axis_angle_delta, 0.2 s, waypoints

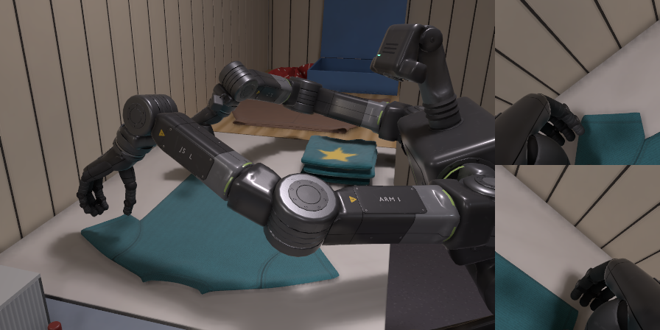R 673 -106 60, -1 0 -100, 98 -17 0, 37, tips 15 21 124, 21 73 125, 4 73 125, -12 74 122, -28 76 109. L 778 179 69, 0 1 -100, -98 18 0, 37, tips 15 -21 124, 21 -73 126, 4 -73 125, -12 -74 122, -28 -76 109. Base. Camera 437 944 479, 10 -92 -38, -99 -10 -1

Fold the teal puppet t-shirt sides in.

right position: 0.6 -0.1 -0.6; rotation: 0.41 -0.11 -0.91 1.1; gripper: 3.7; thumb: 0.0 0.0 -0.1; index: 0.0 0.1 0.0; middle: 0.0 0.0 0.0; ring: 0.0 0.0 0.0; little: 0.0 0.0 0.0
left position: 2.9 -1.2 -1.0; rotation: -0.17 -0.36 -0.92 1.1; gripper: 3.8; thumb: 0.0 0.0 0.0; index: 0.0 0.0 0.0; middle: 0.0 0.0 0.0; ring: 0.0 0.0 0.0; little: 0.0 0.0 0.0
